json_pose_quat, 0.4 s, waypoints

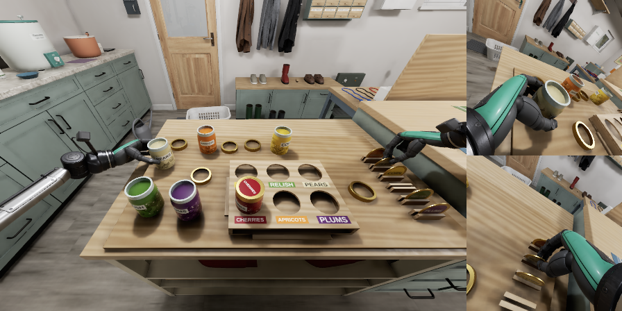R 574 -542 71, 1 17 -99, 100 0 1, 4, tips 15 35 124, 24 54 125, 7 53 125, -10 40 66, -21 39 60. L 606 266 66, 6 -93 -35, -100 -6 -1, 74, tips 15 -3 124, 21 -91 125, 4 -92 125, -13 -91 122, -28 -94 107. Base. Head 0 30. Camera 179 0 434, 75 0 -67, 0 -100 0
{"right": {"position": [0.574, -0.542, 0.071], "rotation": [0.057, -0.703, -0.706, -0.061], "gripper": 0.004, "thumb": [0.015, 0.035, 0.124], "index": [0.024, 0.054, 0.125], "middle": [0.007, 0.053, 0.125], "ring": [-0.010, 0.040, 0.066], "little": [-0.021, 0.039, 0.060]}, "left": {"position": [0.606, 0.266, 0.066], "rotation": [0.388, 0.597, -0.565, 0.417], "gripper": 0.074, "thumb": [0.015, -0.003, 0.124], "index": [0.021, -0.091, 0.125], "middle": [0.004, -0.092, 0.125], "ring": [-0.013, -0.091, 0.122], "little": [-0.028, -0.094, 0.107]}, "base": [0.000, 0.000, 0.000], "head": [0.001, 0.524]}

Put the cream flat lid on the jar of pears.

{"right": {"position": [0.574, -0.542, 0.070], "gripper": 0.000, "thumb": [0.016, 0.045, 0.121], "index": [0.023, 0.050, 0.123], "middle": [0.006, 0.048, 0.123], "ring": [-0.010, 0.040, 0.063], "little": [-0.020, 0.039, 0.057]}, "left": {"position": [0.605, 0.266, 0.066], "gripper": 0.067, "thumb": [0.015, -0.006, 0.124], "index": [0.021, -0.090, 0.125], "middle": [0.004, -0.090, 0.125], "ring": [-0.013, -0.084, 0.122], "little": [-0.028, -0.087, 0.109]}}
